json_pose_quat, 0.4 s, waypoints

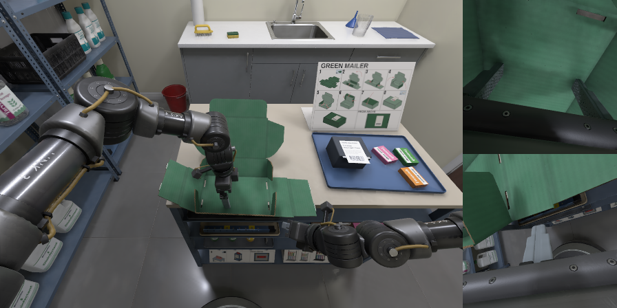R 386 -179 882, 53 35 -77, -4 -90 -43, 0. L 512 11 896, 0 -11 -99, 100 -5 0, 109. Base. Head 0 48. Camera 125 0 1521, 67 0 -74, 0 -100 0
{"right": {"position": [0.386, -0.179, 0.882], "rotation": [0.209, -0.938, 0.079, -0.264], "gripper": 0.000}, "left": {"position": [0.512, 0.011, 0.896], "rotation": [0.040, 0.722, 0.689, -0.041], "gripper": 0.109}, "base": [0.000, 0.000, 0.000], "head": [-0.001, 0.839]}

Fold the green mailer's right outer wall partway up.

{"right": {"position": [0.417, -0.183, 0.854], "rotation": [0.198, -0.919, 0.092, -0.327]}, "left": {"position": [0.512, 0.011, 0.883], "rotation": [0.040, 0.723, 0.688, -0.045], "gripper": 0.110}}
